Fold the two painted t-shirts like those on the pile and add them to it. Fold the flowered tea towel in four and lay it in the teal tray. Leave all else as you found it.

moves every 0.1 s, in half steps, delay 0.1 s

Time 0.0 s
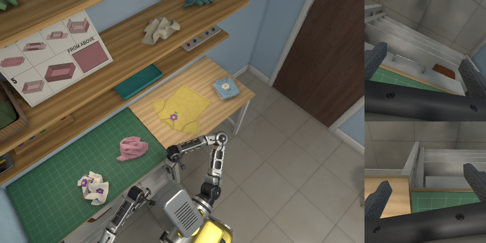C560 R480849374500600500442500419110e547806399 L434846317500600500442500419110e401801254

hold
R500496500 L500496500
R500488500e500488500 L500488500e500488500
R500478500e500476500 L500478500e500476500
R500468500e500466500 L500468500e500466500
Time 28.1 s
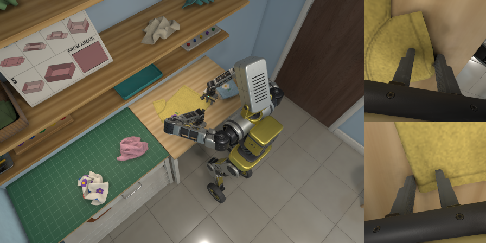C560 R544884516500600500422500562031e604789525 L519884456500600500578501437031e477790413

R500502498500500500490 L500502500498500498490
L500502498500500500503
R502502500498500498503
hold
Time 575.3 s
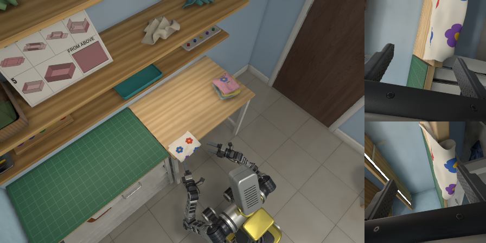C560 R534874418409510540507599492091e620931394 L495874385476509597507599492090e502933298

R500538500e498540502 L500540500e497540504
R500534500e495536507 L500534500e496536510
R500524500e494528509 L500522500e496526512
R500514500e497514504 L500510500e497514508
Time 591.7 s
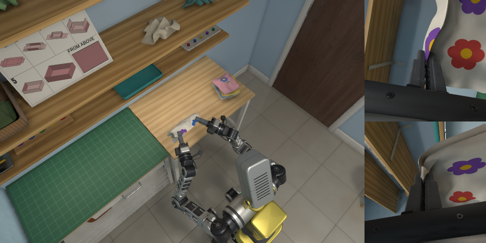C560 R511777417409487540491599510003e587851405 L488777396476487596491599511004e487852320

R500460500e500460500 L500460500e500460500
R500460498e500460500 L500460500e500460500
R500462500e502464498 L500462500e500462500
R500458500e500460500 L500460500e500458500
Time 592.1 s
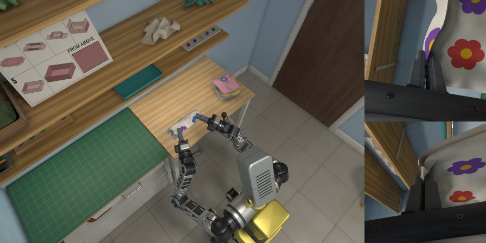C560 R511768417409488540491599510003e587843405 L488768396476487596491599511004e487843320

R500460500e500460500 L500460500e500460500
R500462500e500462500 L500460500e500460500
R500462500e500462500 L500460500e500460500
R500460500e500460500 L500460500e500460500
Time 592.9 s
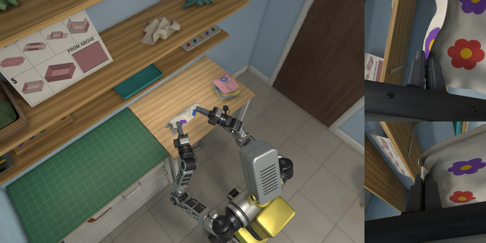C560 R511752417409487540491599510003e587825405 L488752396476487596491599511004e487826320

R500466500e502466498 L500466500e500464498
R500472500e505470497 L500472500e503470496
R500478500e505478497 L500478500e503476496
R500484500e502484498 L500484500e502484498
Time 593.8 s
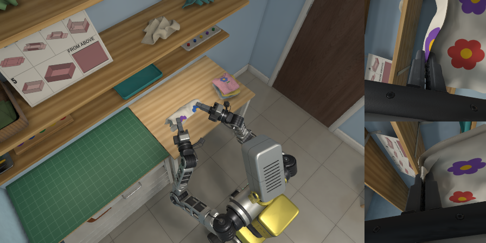C560 R511742417409487540491599510003e587816404 L488743396476487596491599511004e488816319

B501500500
B507500500
R500500500 B519500500
B534500500
B546500500
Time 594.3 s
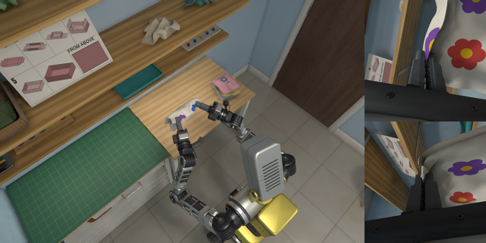C560 R510742419409487540491599511003e585816407 L486742398476487596491599511004e486816322

B554500500
B559500501
B560500501
B557500500
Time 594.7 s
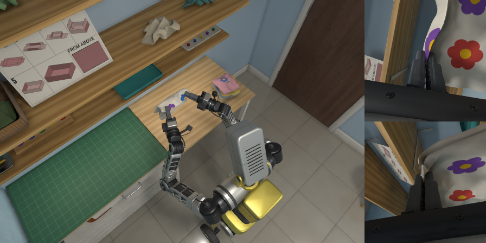C560 R495742437409487540491599510003e571816424 L472742416476487596491599511004e471816339

B550500500
B539500500
B526500500
B512500500
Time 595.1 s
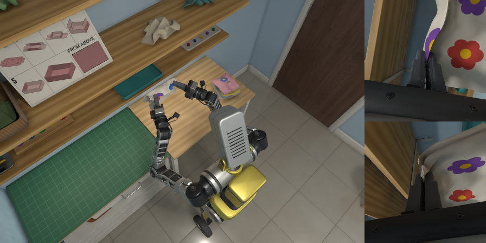C560 R480743455409488540491599510003e556816441 L457743434476487596491599511004e457816356

hold
hold
B501500500
B504500500
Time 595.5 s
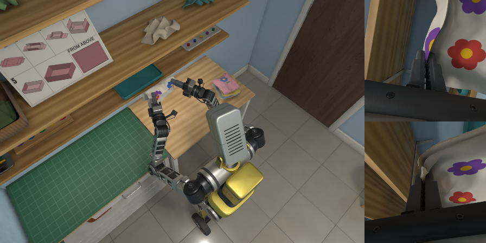C560 R478742456409487540491599510003e554816444 L455742435476487596491599511004e455816359

B505500500
B505500500
B506500500
B507500500
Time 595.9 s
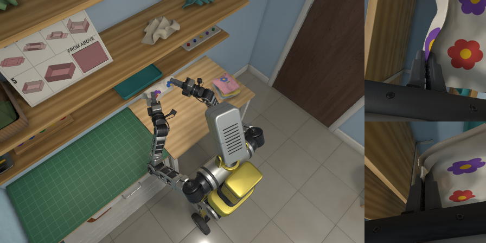C560 R477742458409487540491599510003e553816445 L454742437476487596491599511004e454816360

B508500500
B508500500
B508500500
B509500500
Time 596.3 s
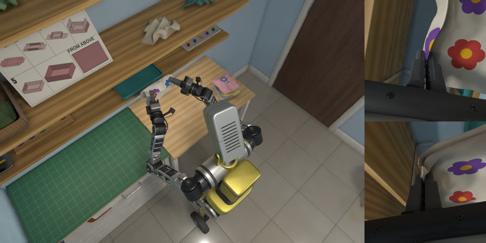C560 R475742460409487540491599510003e551816447 L452742439476487596491599511004e452816362

B509500500
B510500500
B510500500
B511500500
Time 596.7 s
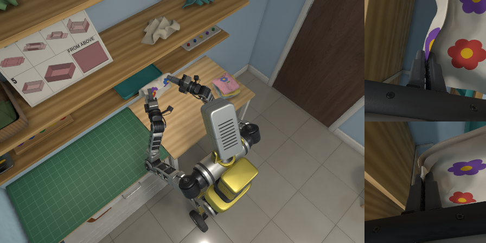C560 R472742463409487540491599510003e549816450 L449742442476487596491599511004e449816365

B511500500
B511500500
B510500500
B510500500
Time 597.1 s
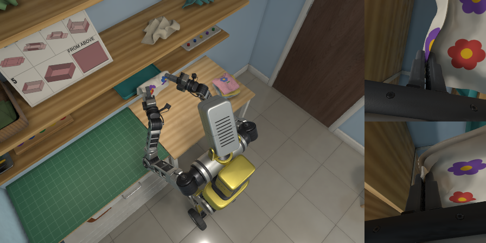C560 R469742467409488540491599510003e545816454 L446742446476487596491599511004e446816369

B510500500
B511500500
B510500500
B510500500
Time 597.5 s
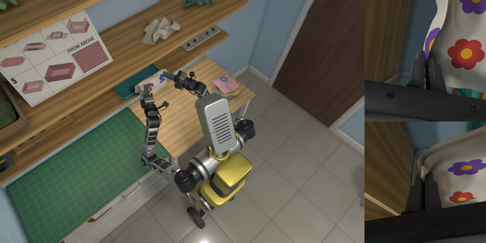C560 R467742470409487540491599510003e543816458 L444742449476487596491599511004e443816372

B509500500
B508500500
B508500500
B507500501
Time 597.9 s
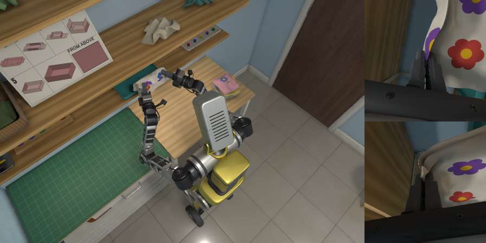C560 R464742474409488540491599510003e540816461 L441742452476487596491599511004e441816376

B507500501
B506500500
B505500499
B504500500
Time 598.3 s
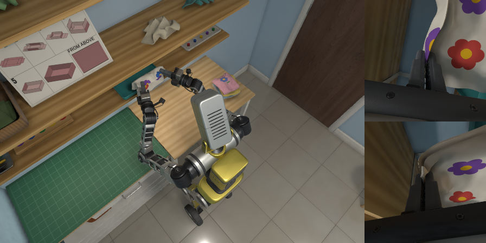C560 R462742476409487539491599510003e538816463 L439742455476487596491599511004e439816378

B503500500
B502500500
hold
hold
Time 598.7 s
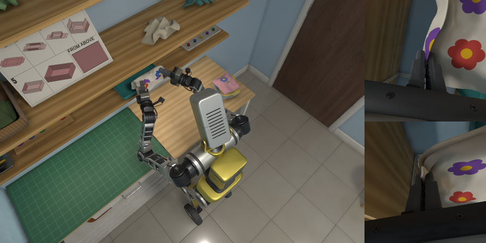C560 R461742477409488539491599510003e537816464 L438742456476487596491599511004e438816379

hold
hold
hold
hold
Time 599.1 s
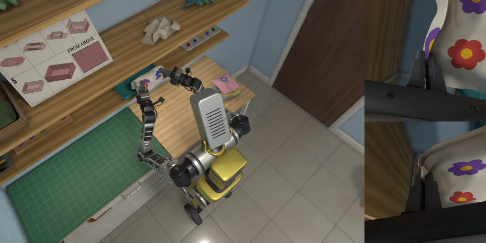C560 R461742477409487539491599510003e537816464 L438742456476487596491599511004e438816379

hold
hold
hold
hold
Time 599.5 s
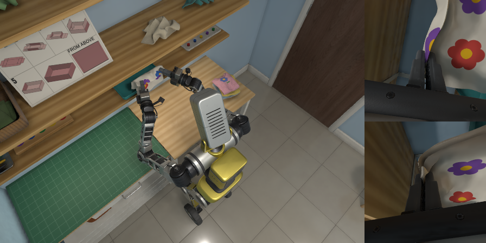C560 R461742477409487539491599510003e537816464 L438742456476487596491599511004e438816379

hold
hold
hold
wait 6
R491490507 L491490507
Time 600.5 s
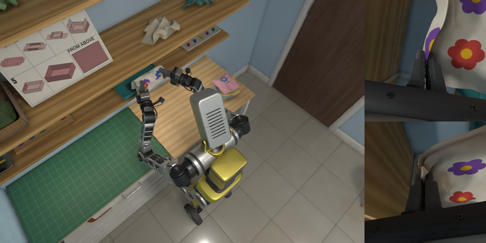C560 R461742477409487539491599510003e537816464 L438742456476487596491599511004e438816379

R482480511 L482480511
R479476515 L477476515
R477478517 L475476516
R471486526 L470484525
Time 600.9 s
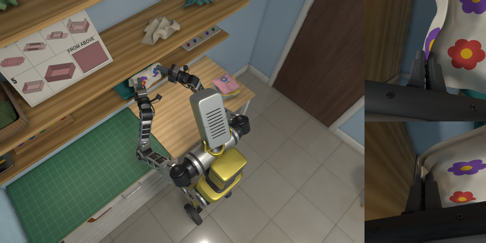C560 R457738479409488539491599510003e535812464 L434739458476487596491599511004e437813380

R464494537502500500500 L462496536
R458500544 L458500544
R458500544 L458500544e502488511
R461500542 L461500542e504486513
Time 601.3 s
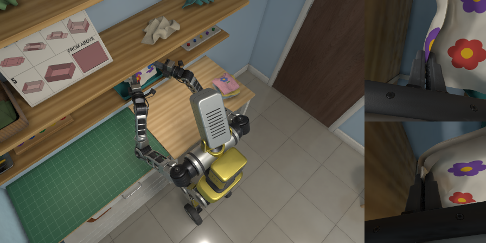C560 R450737486409487539491599511003e533808465 L427737465476487596491599511004e436809381

R461500542 L459500542e500482510
R459500542 L459500542e500480510
R458500544 L461500542e502478512
R462504545 L463504543500500500500e502476512
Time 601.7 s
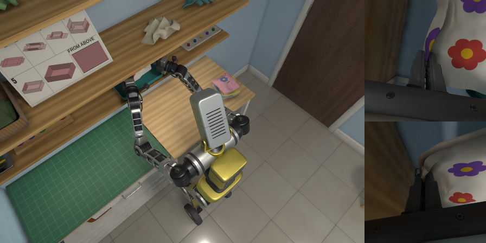C560 R440737497409487539491599511003e531804465 L417737476476487596491599511004e436805384

R465506543498500500500 L463506543e502476512
R465508543 L463510543498500498500e504474515
R465508543498502498500 L465508543
R465508543 L465508543498500500500
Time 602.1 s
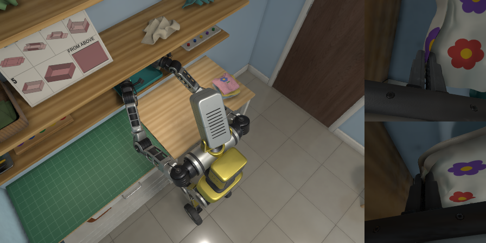C560 R432739507409488539492599510003e528797465 L409739486476489596492599510004e437800386

R465508543498500498500 L463508543498500500500
R465508543 L463508543498500498500
R467510541498500500500 L465510539
R477514527496500497500 L477514527496500497500
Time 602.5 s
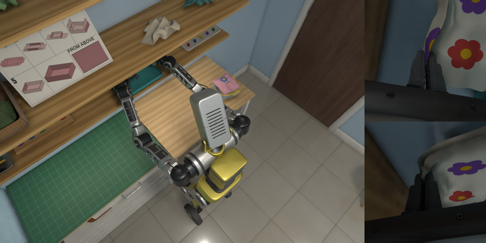C560 R424740516409490540493599509003e526788464 L401740495476490597493599508004e438791390

R488518512495500495500 L488520512495500495500
R495520507493500493500 L495522507493500495500
R495522507493500493500 L495524507493500495500
R495524507493500495500 L495520507493500493500
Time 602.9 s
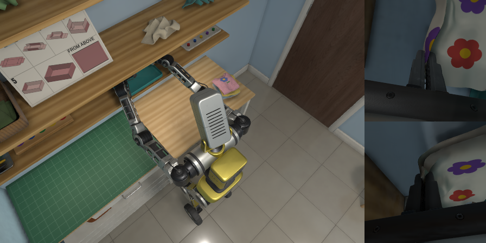C560 R421745519408496540497600504003e524783463 L398745498476495597496600504004e439787391

R495522505493500495500 L495520505493498493500
R495512503 L497512504
L500504502498500500500
R500500500
